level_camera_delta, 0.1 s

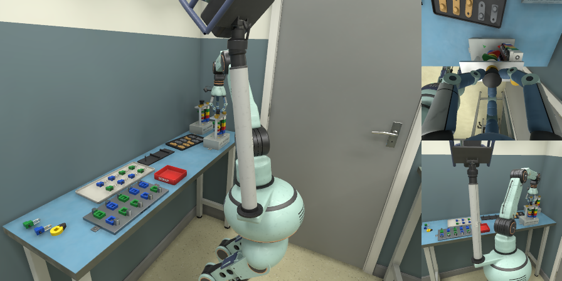R 54 366 1473, 0 100 0, 84 0 54, 28, tips 0 -21 145, 19 12 145, -19 12 146. Base. Camera 597, 1 36 93, 100 -3 0

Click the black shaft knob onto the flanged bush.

R500498501500500500485t500529483i465479474m537477472 B500500500
